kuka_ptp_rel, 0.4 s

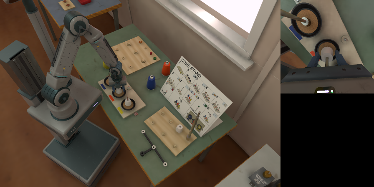R joints -87 33 -25 133 42 21 77, 213 326 64, -1 0 -100, 79 61 0, 52. Torso joints 497. Base. Camera 787 -326 1236, -30 49 -82, 85 52 0

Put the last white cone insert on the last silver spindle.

PTP_REL {A1 -4.02, A2 -3.37, A3 -4.91, A4 0.16, A5 -4.22, A6 3.74, A7 3.73}
